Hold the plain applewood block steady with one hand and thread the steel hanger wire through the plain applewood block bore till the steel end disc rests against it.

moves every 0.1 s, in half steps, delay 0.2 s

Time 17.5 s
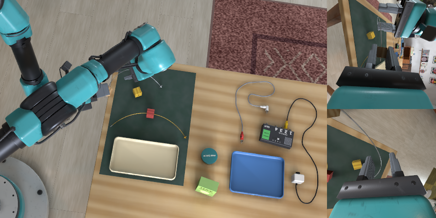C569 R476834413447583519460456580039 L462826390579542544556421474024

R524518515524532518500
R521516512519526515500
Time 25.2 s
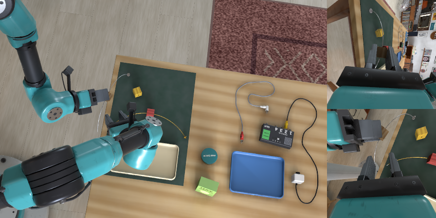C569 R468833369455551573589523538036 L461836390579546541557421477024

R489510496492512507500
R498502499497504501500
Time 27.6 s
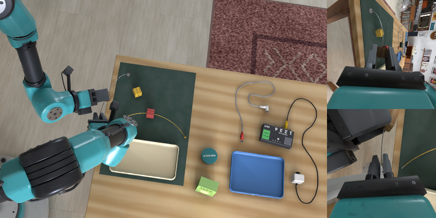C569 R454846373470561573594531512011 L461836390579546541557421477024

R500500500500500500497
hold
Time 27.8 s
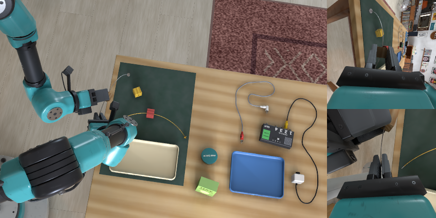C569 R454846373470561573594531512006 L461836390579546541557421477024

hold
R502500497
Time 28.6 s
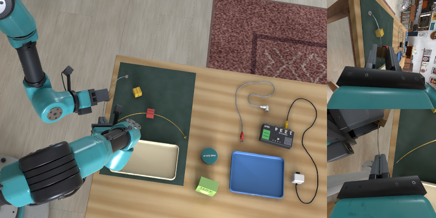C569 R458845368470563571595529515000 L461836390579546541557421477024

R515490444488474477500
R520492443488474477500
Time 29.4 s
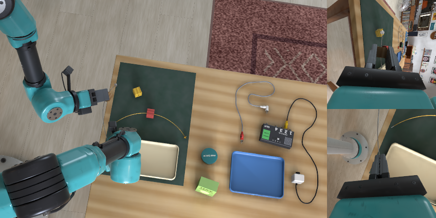C569 R467841344472583549589503546000 L461836390579546541557421477024

R508500482
hold
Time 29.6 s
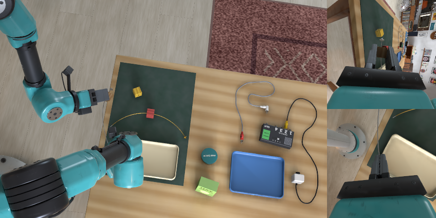C569 R469841339472584546586500552000 L461836390579546541557421477024

hold
hold
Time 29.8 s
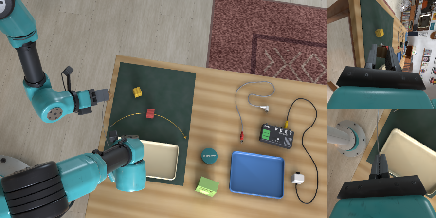C569 R470841336472585545585500553000 L461836390579546541557421477024

R499500497
R501500494
R503500490
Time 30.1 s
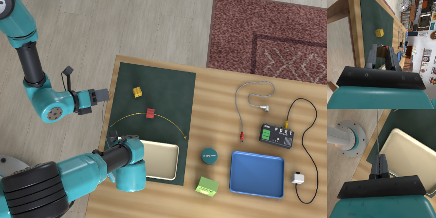C569 R470841336472585545585500553000 L461836390579546541557421477024

R502500488
R502500488
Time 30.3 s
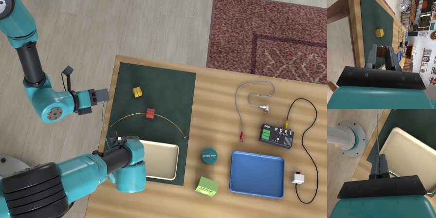C569 R470841335472585545585500553000 L461836390579546541557421477024

R501500489
R501500489
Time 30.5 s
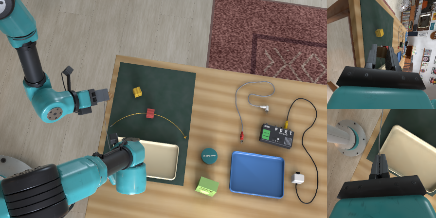C569 R471841334472585545585500553000 L461836390579546541557421477024

R500500500 L500500500
hold
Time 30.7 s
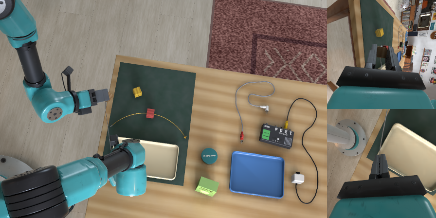C569 R471841333472585545585500553000 L461836390579546541557421477024

hold
hold
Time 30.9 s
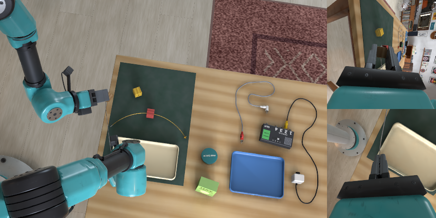C569 R471842333472585545585500553000 L461836390579546541557421477024

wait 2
R502500501500498500500 L501500503
R509500512500492500500 L506500510502500508500
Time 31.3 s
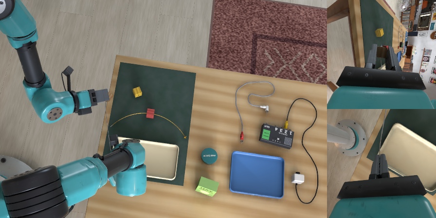C569 R471841333472585545585500553000 L461836390579546541557421477024

R516500525500486500500 L512500520506500517500
R523502533500484500500 L518500526510500524500
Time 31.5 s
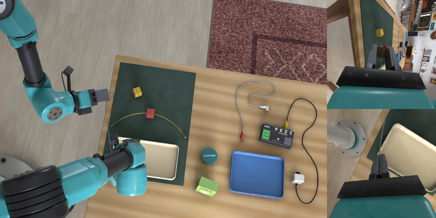C569 R471841334471585545584500554000 L461836390579546541558422477024

R526502535500482500500 L519500527511500526500
R527504538500478500500 L522502530512498527500
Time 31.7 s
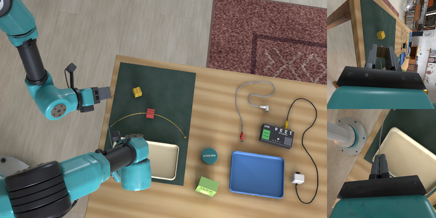C569 R473842336469585543582500557000 L462836392576550542562426475024

R531504543501476498500 L523506533513498530500
R533506543501476498500 L525510534512500532500
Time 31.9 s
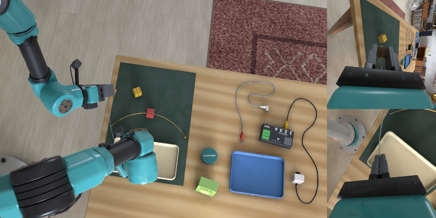C569 R476842341466585540576500564000 L465836396570557544571435472024

R533506543500474500500 L524510536513500535500
R533508543500474500500 L524514536513498535500
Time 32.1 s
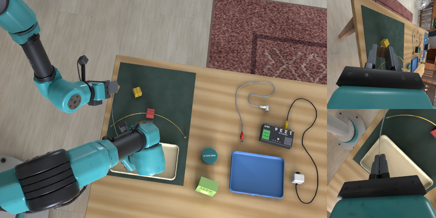C569 R480842346462585537570500571000 L468837399562562547578445469024

R535510544500476500500 L525516534514498533500
R532508545500476500500 L525520534514500533500
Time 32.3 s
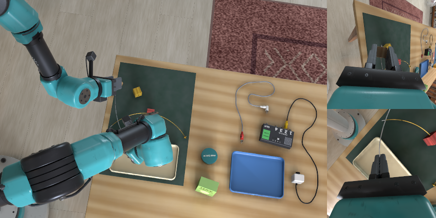C569 R482843349460585534565500576000 L470838403556566549583454467024

R531506543500476500500 L524522531512500532500
R529504539500478500500 L522524530511498529500
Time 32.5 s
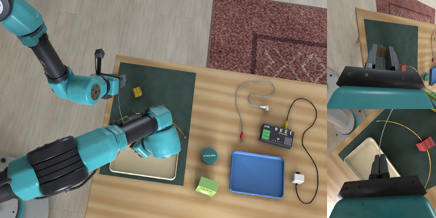C569 R487844355456585529555500583000 L473840407545571554589470465024

R526504535500480500500 L521526528512498527500
R523518533501482498500 L517530523510500524500
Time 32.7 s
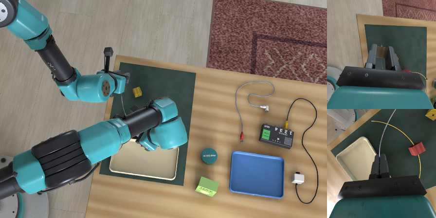C569 R491845360453585525547500588000 L476843411537574556592482464024

R518530526500486500500 L513528518508500518500
R510528515500492500500 L508524514506500510500
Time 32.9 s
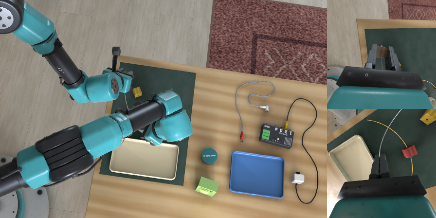C569 R493845364452585522541500591000 L478846414529575560593493464024

R504516505 L504520505503500504500
R502506501 L500510500
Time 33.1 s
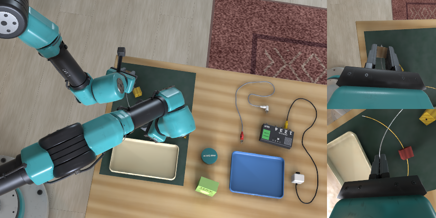C569 R495849366450585519536500593000 L479849416525575561593499464024

hold
hold
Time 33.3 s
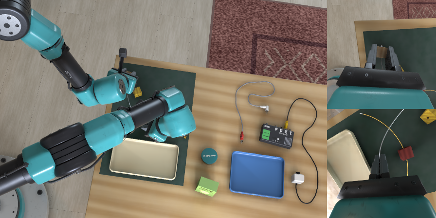C569 R495850367451585519536500593000 L480851416524575562593500464024

hold
R500500500500500500516
hold
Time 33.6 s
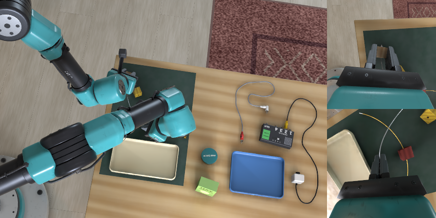C569 R495850367451585519536500593000 L479851416524575562593500464024

hold
hold
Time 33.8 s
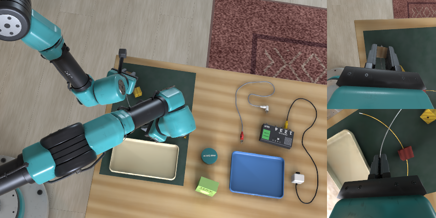C569 R495850367451585519536500593008 L479851416524575562593500464024

R504492497500500500504
R507478495
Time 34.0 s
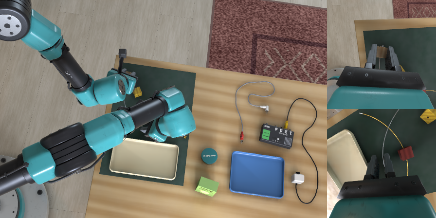C569 R495850367451585519536500593017 L479851416524575562593500464024

R513458493500500500508 L502500501
R517442494 L503502504
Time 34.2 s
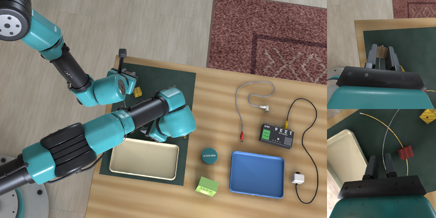C569 R496849366451585519536500593021 L479851416524575562593500464024

R520428493500500500507 L502502505
R520420493
